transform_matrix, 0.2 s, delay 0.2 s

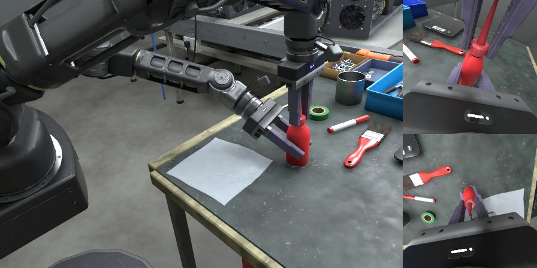R 615 -335 133, 0 0 -100, -100 -4 0, 28. L 618 -345 46, 20 -84 -50, -97 -23 0, 41. Camera 44 -715 538, 50 68 -54, 75 -65 -12
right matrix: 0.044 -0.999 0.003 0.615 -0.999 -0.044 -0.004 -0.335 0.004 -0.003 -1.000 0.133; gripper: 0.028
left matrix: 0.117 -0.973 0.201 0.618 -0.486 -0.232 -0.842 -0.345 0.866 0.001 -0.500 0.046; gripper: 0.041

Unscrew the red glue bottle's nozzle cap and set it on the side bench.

right matrix: 0.797 -0.604 0.004 0.615 -0.604 -0.797 0.001 -0.334 0.003 -0.003 -1.000 0.135; gripper: 0.000
left matrix: 0.115 -0.973 0.201 0.618 -0.487 -0.232 -0.842 -0.346 0.866 -0.001 -0.500 0.046; gripper: 0.037
